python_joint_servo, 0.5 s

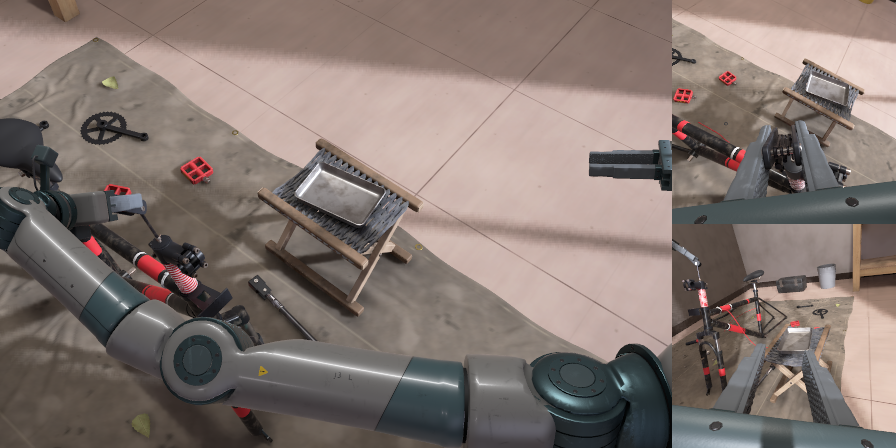R joints 25 23 -13 101 -94 66 -28, 649 -87 586, 33 91 -26, 85 -41 -33, 45. L joints 67 77 -45 36 112 -86 -49, 557 816 697, 62 -36 -70, -20 -93 30, 28. Torso joints 341. Camera -166 537 1596, 58 -7 -81, -11 -99 1
right.servo_j([0.441, 0.405, -0.226, 1.763, -1.644, 1.160, -0.487])
right.gripper.move(0.045)
left.servo_j([1.170, 1.351, -0.784, 0.627, 1.960, -1.503, -0.847])
left.gripper.move(0.028)
torso.move(0.341)

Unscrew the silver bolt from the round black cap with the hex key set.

left.servo_j([1.144, 1.359, -0.782, 0.644, 1.979, -1.490, -0.846])
left.gripper.move(0.000)
